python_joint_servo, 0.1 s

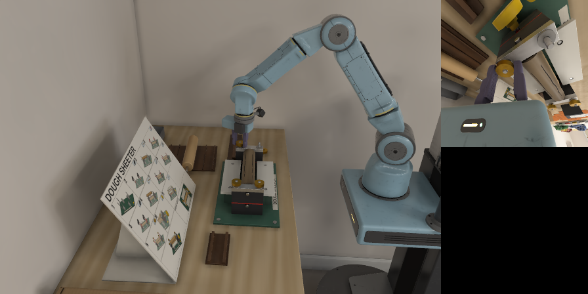R joints 15 29 14 104 -25 56 -76, 549 -39 125, 0 -1 -100, -91 42 0, 29. Torso joints 518. Base. Camera 521 1126 783, 8 -86 -50, -100 -9 -1
arm.servo_j([0.255, 0.508, 0.244, 1.816, -0.436, 0.983, -1.320])
arm.gripper.move(0.029)
torso.move(0.518)
base.move(0.000, 0.000, 0.000)

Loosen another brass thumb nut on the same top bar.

arm.servo_j([0.356, 0.526, 0.359, 1.815, -0.512, 0.993, -1.741])
arm.gripper.move(0.019)
